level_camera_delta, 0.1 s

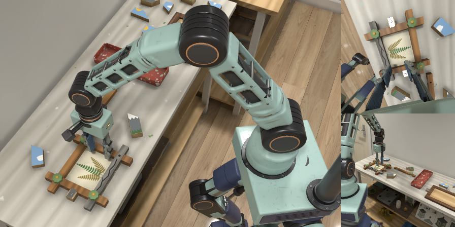R -185 1054 628, 1 100 0, -90 1 43, 44. Base. Camera 1930, 2 81 58, 100 -2 0

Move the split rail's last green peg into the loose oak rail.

R496500450500500500500 B500500500
